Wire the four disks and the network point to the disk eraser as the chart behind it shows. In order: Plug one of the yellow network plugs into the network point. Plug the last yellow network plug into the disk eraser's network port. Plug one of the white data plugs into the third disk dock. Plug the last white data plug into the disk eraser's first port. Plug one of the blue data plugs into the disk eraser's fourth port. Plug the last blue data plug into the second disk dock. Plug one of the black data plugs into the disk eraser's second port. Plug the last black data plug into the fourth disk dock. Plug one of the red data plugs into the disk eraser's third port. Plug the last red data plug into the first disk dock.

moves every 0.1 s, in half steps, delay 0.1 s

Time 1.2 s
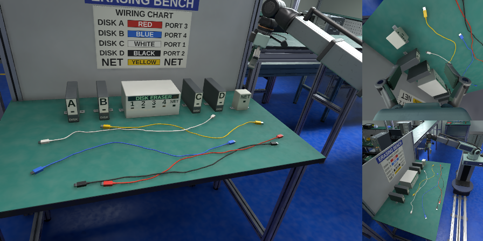C530 R583574512484599500479497402096e608527494

hold
B504500500
B513500500
B526500500
B539499499
B550499499
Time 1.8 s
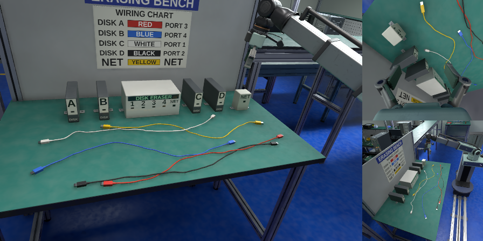C530 R574574509484599501479497402096e599527491

B558500499
B562500499
B564499499
B563499499
B560500499
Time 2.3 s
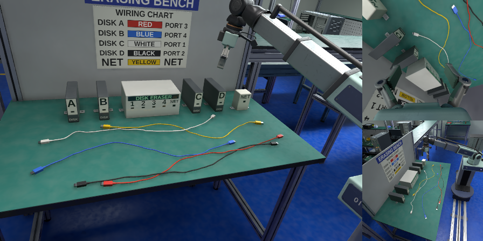C530 R543574499484599501478497402096e568527481

B553500499
B544499499
B533500500
B520500500
hold
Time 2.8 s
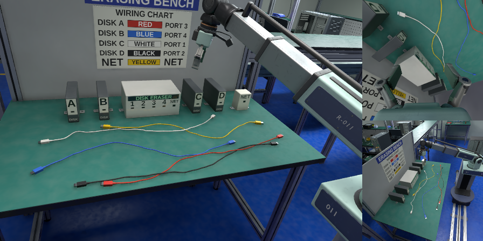C530 R523574491485599501478497402096e548527474

hold
hold
hold
hold
hold
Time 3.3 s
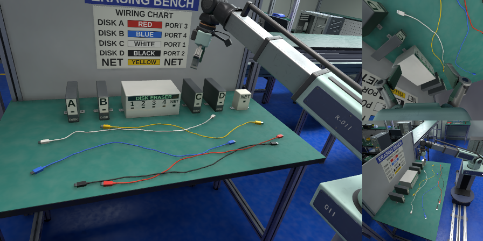C530 R524574492484599501478497402096e548527474

R520512502500498497460
R543526505498496493460
R578546508497494486460
R601560510497492480460
R618568513498492476470
R622570514497490475500
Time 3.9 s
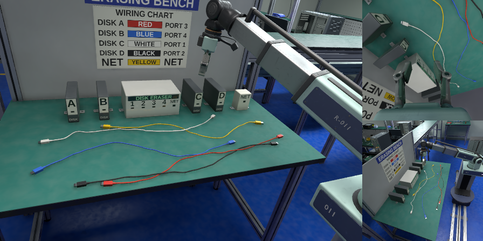C530 R539584494494600499482498402031e557535476

R622570514497490475500
R622572514497490475500
R622572514499490475500
R622572511499490475500
R621574512499490475500
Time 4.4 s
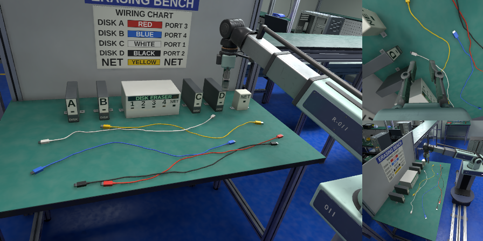C530 R565599497513599497489499401031e571549478

R621574512499490475500
R619576514499490475500
R618578513499490475500
R611580511501490476500
R601578510501490476500
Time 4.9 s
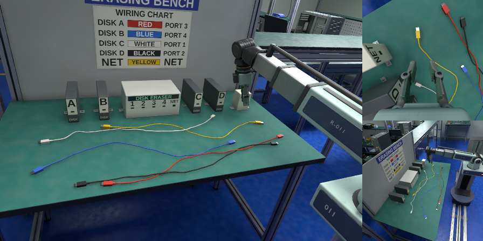C530 R590616500530595498496499400031e585565479

R577566507501492482500
R551550504501494487500
R526530502
hold
hold
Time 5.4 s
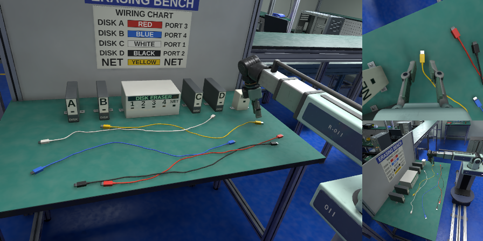C530 R601626501539592500500500400031e590575478

hold
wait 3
R504516501499504499500
R509534503500506497500
R509542503
R504540501
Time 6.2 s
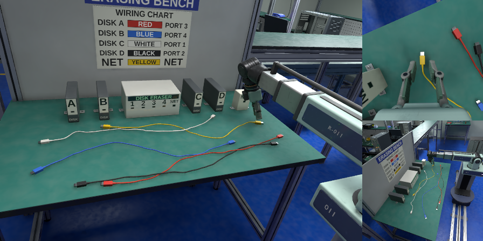C530 R602629501540592499498500400030e590579479

R501530499
R500522500
hold
hold
R500502500
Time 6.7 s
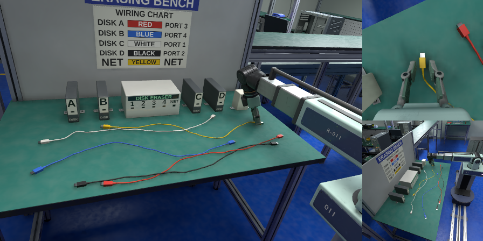C530 R602634501540592499498500400031e590582479

R500500500500500500470
hold
R500500500
hold
hold
hold
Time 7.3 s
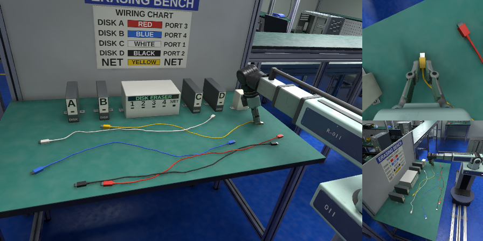C530 R602634501540592499498500400014e590582479

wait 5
R503502500
hold
hold
R501492501500494500500
R501484501500486500500
R500478500500474500500
R499478501500462500500
R500480503500456500500
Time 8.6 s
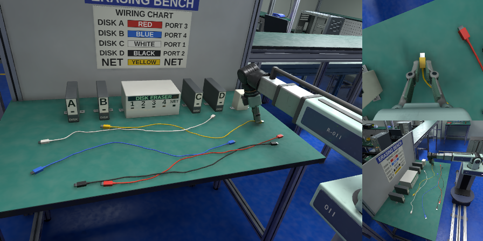C530 R603632501540592503507500400014e591580476

R500480503500452500500
R500480503500452500500
R499480504500452500500
R497480506500452500500
R497480506500452500500
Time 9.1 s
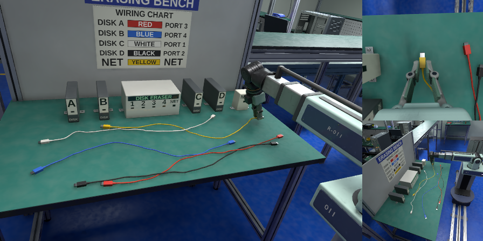C530 R603628502536592516541500409014e593576470

R497480506500452500500
R499482507500452500500
R499482510500452500500
R499484513500454500500
R496488516500454500500
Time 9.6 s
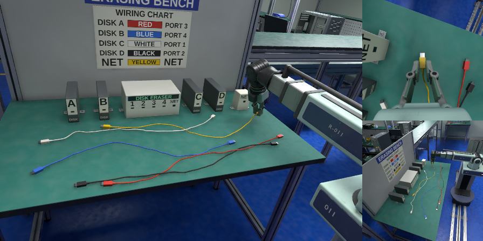C530 R602624503528592528570500429014e597573465

R496492518500452500500
R496496518500452500500
R495498520500452500500
R495500520500452500500
R495500520500452500500
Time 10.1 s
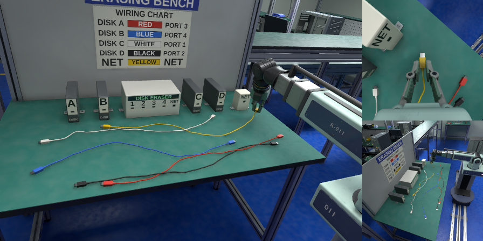C530 R601622507517592535590500457014e602572464

R495502520500452500500
R492502520500452500500
R492502520500452500500
R495502520500454500500
R495502520500454500500
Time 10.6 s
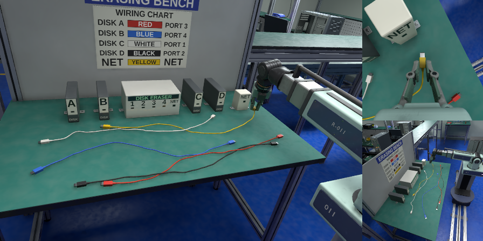C530 R600623512504592539600499491014e607573466

R493502519500452500500
R493502519500454500500
R492502517500456500500
R493502516500464500500
R493502513500474500500
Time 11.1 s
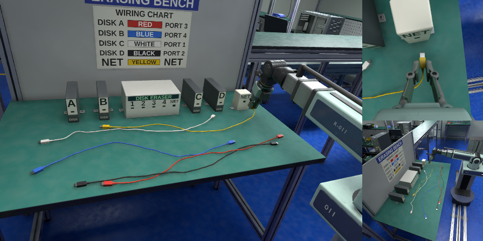C530 R598623515491592538597499525014e611573471

hold
hold
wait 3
R501500501
hold
hold
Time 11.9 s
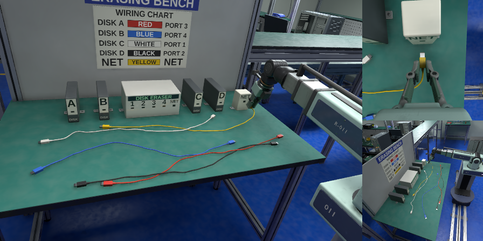C530 R598623517488592537595499533014e612573472

hold
R495500517
R491498536501500501500
R490498540
R492498531
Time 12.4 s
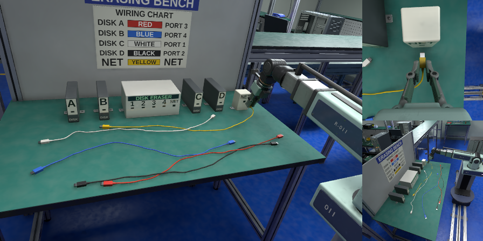C530 R597623521487592537595500533014e611573476

R495500520
R495500517
R492502520
R489500529503500500500
R487502537506500503500
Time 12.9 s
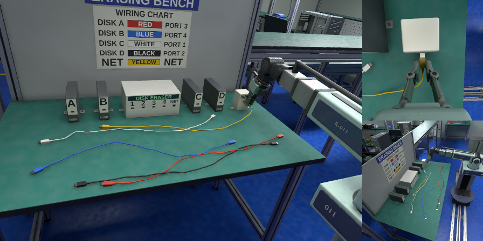C530 R596623523488593536595500532014e610573480

R484504543510498504500
R486506541
hold
hold
R496502513503500500500
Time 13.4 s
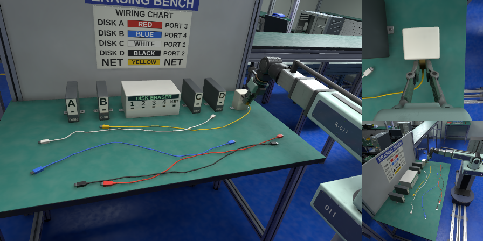C530 R595623527487591538594500533014e610573481

R499502507500500500500
R500502500
R503500497499500499500
R501500496
hold
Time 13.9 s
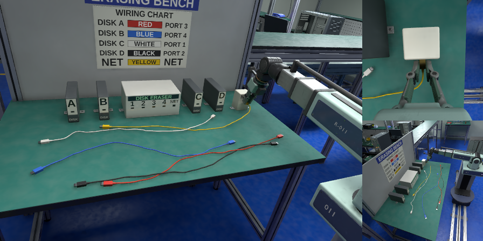C530 R595623527487591538595500533014e610573481

hold
R501500499
R499500501499500499516
hold
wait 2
R500496500
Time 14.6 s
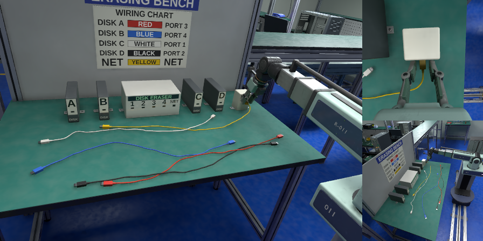C530 R595623527487592538595500533030e609573482

R498482490500498500500
R492464479500494500500
R459456461501486501500
R424460450501476501500
R395472445501470501500
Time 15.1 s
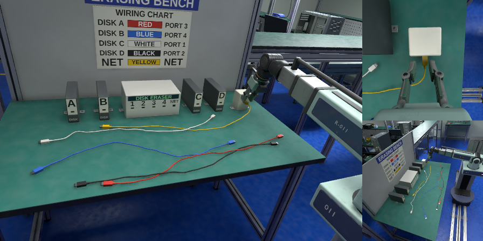C530 R589617522485592537592500539030e606568477

R383484444501468501500
R377492447501468501500
R374496447501468501500
R374498449501466501500
R373500451501466501500
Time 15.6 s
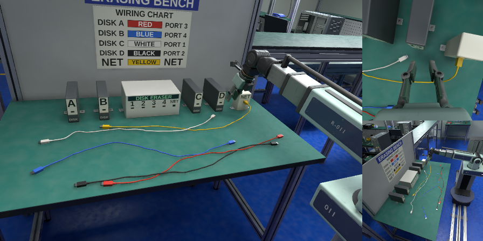C530 R566614511477591534582499558030e589566469

R373504451500466503500
R373504451500468503500
R374506452500468503500
R374506452501466501500
R374506452501466501500
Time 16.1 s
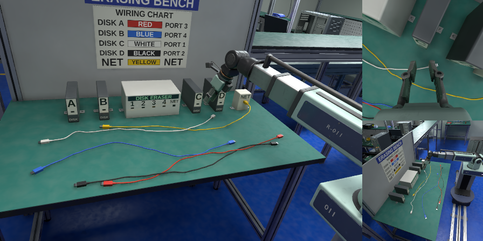C530 R539615501468591528566500576030e570567464

R373506451500466503500
R373506451499468501500
R373506451499468501500
R374504452500466503500
R374504452500466503500
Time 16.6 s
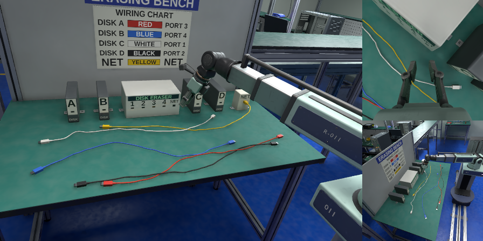C530 R512616490462590520545500589030e549568461

R374504452500466503500
R373506451500468503500
R373506451500468503500
R374508449500468503500
R374508452501466501500
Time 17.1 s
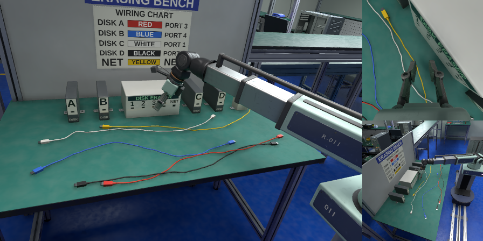C530 R485617480457590510522500597030e526569458

R374512452500466503500
R374514452500466503500
R377518452500468503500
R380522455500468503500
R389528458499470501500
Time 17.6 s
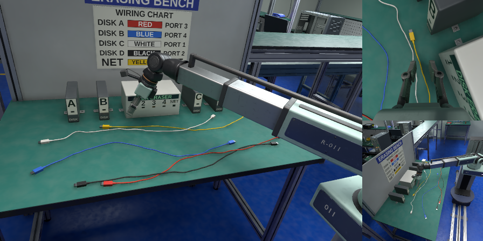C530 R459620469455589500498500600030e503572455

R414530468499476501500
R443530479499484501500
R473520491
hold
hold
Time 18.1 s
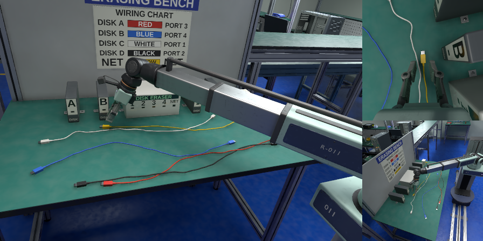C530 R444626464454589493484500599030e491577455

hold
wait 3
R493514502
R487528502
R487538502500498500500
R492538500
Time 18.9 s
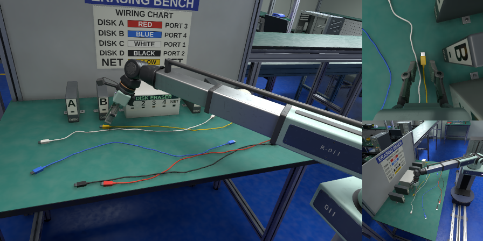C530 R443629464454589493484500599030e490580455

R497528500
R500520500
hold
hold
R500502500
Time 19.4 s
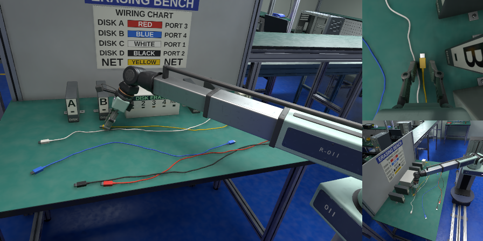C530 R442634464454589492484500599030e490583455

R500502500500500500470
hold
hold
hold
hold
hold
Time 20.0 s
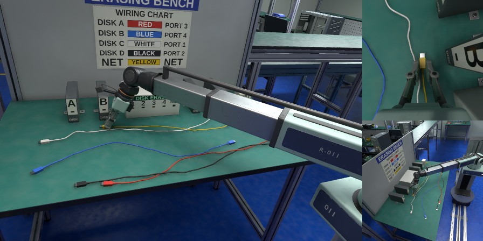C530 R442634464454589492484500599014e490584455

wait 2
R504482501500508500500
R513466504500516500500
R536454509500528500500
R558456514500538500500
R577464518500546500500
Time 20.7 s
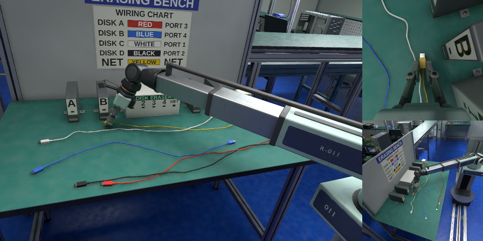C530 R447628465454589498497500600014e495578453

R585472520500548500500
R590480522501550501500
R591486523500550500500
R591490523500550500500
R591494523501550499500
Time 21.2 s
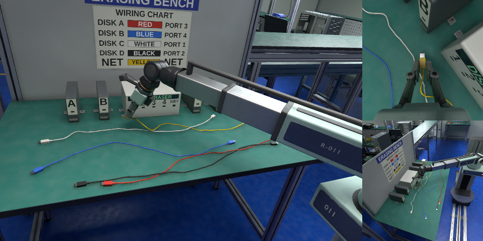C530 R466623470456588515533501594014e512575448

R593496522501548499500
R593496522501548499500
R594496523500548500500
R593496524500550500500
R593498524500550500500
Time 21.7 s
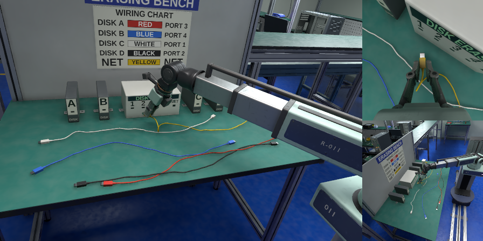C530 R487622476465588531567500574014e526574444

R591498526500550500500
R591498529500550500500
R590498533500548500500
R584500539501548499500
R573502542501544499500
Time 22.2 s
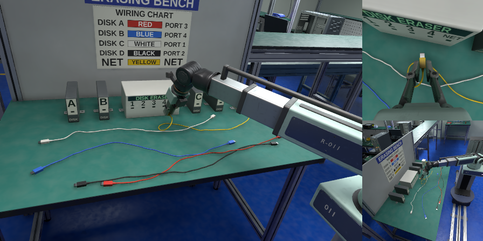C530 R505622481477588540587501549014e538574443

R548502543501536499500
R525502538500526500500
R506502525
hold
hold
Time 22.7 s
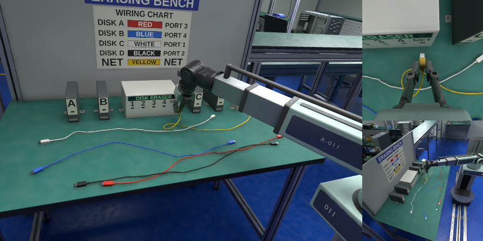C530 R511623488485588544595500533014e539574448

hold
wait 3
R496500516
R492500528
R491502533
R491502527
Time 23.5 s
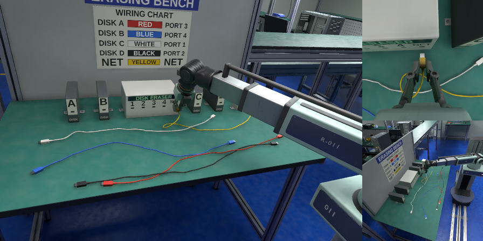C530 R510623492485588544595500533014e538574451

R492500520
R493500519
R493500521
R492500526
R489502529504500501500
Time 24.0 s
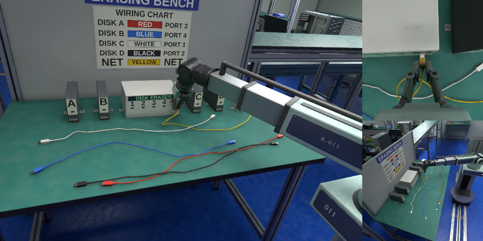C530 R508623496485589543595500533014e536574455

R491502527
hold
R492504523
hold
hold
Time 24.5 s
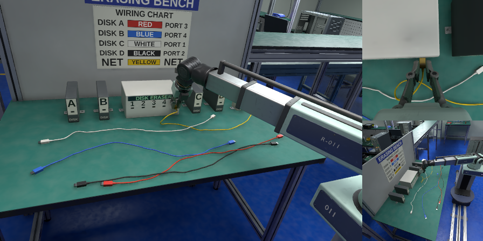C530 R508623497485589544595500533014e535574456

R495502511
R497500506503500500500
R500500500
R503500497
R503500497500500500500
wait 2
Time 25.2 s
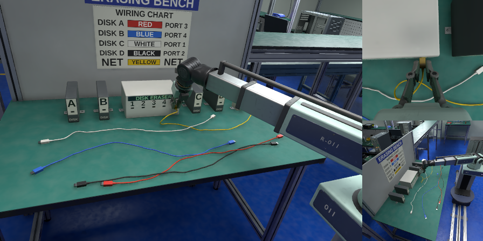C530 R508623497485589544594500533014e536574456

hold
R500500500
R500500503500500500516
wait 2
R499500501
R500498500500502500500
R504482490500506500500
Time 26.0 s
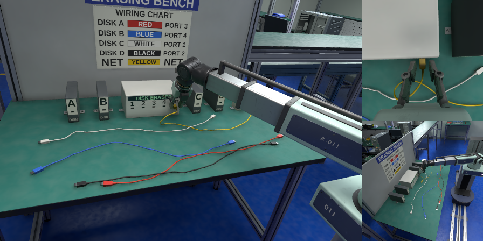C530 R508623497485588544595500533030e535574456

R514466483499510499500
R532458481499522499500
R553460487499536499500
R572474497497544500500
R582488506497548500500
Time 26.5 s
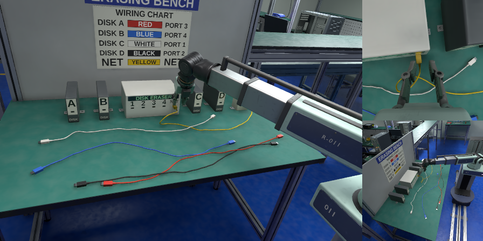C530 R516616495493589545599500515030e538568453

R587498513497550500500
R585506518499550499500
R584510519499550499500
R583516520497550500500
R584520522497550500500
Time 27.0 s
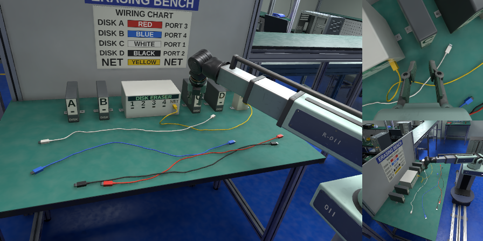C530 R532616498508590543598500482030e546568457

R581524522497548500500
R574532521499548501500
R564538520499544501500
R547538517499536501500
R530532512499526499500
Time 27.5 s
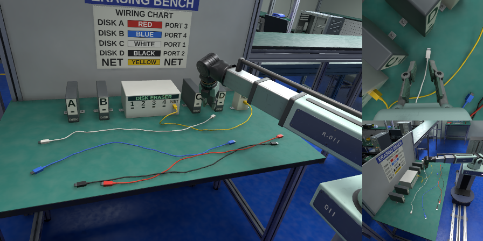C530 R548623502521591537586501450030e553574464

R513520507
hold
R501502501500502500500
hold
hold
